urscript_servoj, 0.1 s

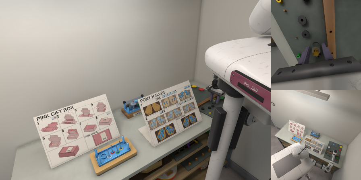R joints 66 86 -95 96 -95 85 -92, 743 -166 36, 0 0 -100, 84 54 0, 40. Torso joints 662. Base. Camera -270 436 730, 89 2 -46, -3 -100 -9
servoj([1.1606, 1.5029, -1.6667, 1.6805, -1.6533, 1.4832, -1.6085])
rq_move(163)
set_torso([0.662])
set_base([0.000, 0.000, 0.0000])

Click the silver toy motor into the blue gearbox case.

servoj([1.1604, 1.5021, -1.6675, 1.6793, -1.6545, 1.4818, -1.6088])
rq_move(255)
set_base([0.000, 0.000, -0.0001])
